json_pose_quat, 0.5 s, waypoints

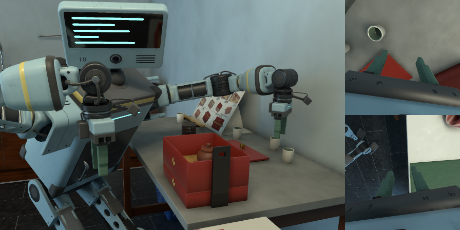R 411 -336 191, 1 0 -100, 88 -48 1, 41. L 620 379 141, -1 -1 -100, 3 -100 1, 66. Base. Camera 955 -837 479, -55 81 -22, 83 56 1
{"right": {"position": [0.411, -0.336, 0.191], "rotation": [0.003, 0.860, 0.510, 0.005], "gripper": 0.041}, "left": {"position": [0.620, 0.379, 0.141], "rotation": [0.003, 1.000, 0.013, -0.003], "gripper": 0.066}, "base": [0.000, 0.000, 0.000]}

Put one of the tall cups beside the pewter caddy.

{"right": {"position": [0.411, -0.337, 0.191]}, "left": {"position": [0.632, 0.463, 0.118], "rotation": [0.003, 0.995, 0.096, 0.000]}}
